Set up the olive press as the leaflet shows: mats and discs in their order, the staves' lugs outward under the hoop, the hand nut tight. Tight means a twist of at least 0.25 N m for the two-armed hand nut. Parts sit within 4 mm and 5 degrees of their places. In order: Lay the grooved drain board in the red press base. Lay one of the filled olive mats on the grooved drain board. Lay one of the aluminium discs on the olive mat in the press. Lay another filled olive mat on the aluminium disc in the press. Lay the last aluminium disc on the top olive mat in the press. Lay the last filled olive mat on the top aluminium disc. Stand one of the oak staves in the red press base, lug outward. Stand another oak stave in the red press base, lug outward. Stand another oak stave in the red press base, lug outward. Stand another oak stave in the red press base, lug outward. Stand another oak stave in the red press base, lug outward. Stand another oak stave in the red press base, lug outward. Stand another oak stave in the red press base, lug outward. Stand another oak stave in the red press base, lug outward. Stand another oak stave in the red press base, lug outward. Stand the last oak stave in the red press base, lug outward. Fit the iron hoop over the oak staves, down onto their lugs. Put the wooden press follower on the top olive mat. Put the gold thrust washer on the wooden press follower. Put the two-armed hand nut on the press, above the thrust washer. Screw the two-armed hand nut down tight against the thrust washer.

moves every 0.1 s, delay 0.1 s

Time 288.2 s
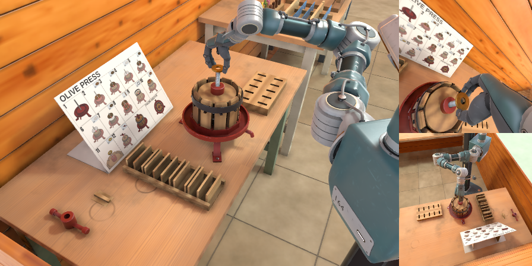C542 R513640481505600508429498570038t515519625i524572625m506572626r490542557l478541552e609609460

R499518498
R500524498
R500526498e503506499
R500523498e500508500
R499516498e501504500
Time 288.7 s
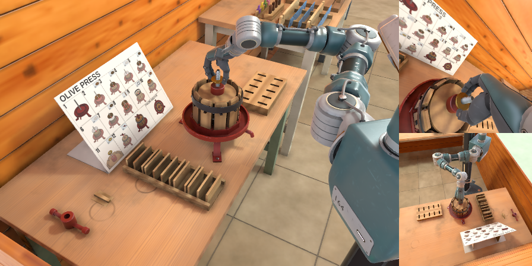C542 R512652481505600508429498570038t514519625i524573625m506572626r490542557l478541552e611611459

R499509498e501500500
Re500500500
hold
hold
hold
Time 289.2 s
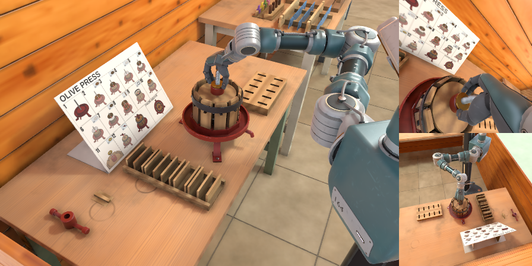C542 R512654481505600508429498570038t514519625i524573625m506572626r490542557l478541552e611611459

Rt502506499m500496499
Rt501502500i500499500m500499500
Rt500499500i500501500m500501500
Rt500499500i500502500m500501500
Rt500498500i500502500m500502500
R500500499t500497500i500503500m500502500
